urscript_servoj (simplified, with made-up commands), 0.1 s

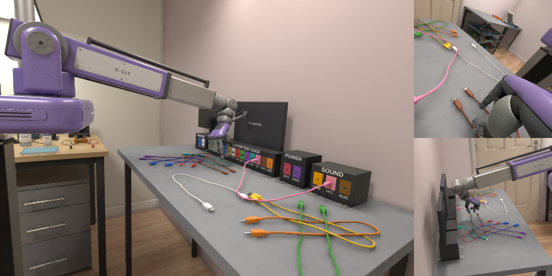R joints -12 79 184 -23 -107 162, 635 31 57, 16 -16 -98, -83 -55 -5, 5, tips 15 31 122, 15 65 123, 6 37 86, -8 31 78, -18 32 70. Torso joints 682. Base. Camera 262 -756 248, 35 93 -14, 94 -34 5
servoj([-0.2087, 1.3775, 0.184, -0.3954, -1.8735, 2.8203])
rq_move(241)
set_thumb([0.015, 0.031, 0.122])
set_index([0.015, 0.065, 0.123])
set_middle([0.006, 0.037, 0.086])
set_ring([-0.008, 0.031, 0.078])
set_little([-0.018, 0.032, 0.070])
set_torso([0.682])
set_base([0.000, 0.000, 0.0000])

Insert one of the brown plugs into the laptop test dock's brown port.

servoj([-0.1874, 1.3734, 0.187, -0.3727, -1.8817, 2.8495])
rq_move(242)
set_middle([0.006, 0.036, 0.086])
set_little([-0.018, 0.033, 0.070])
set_base([0.000, 0.000, -0.0001])
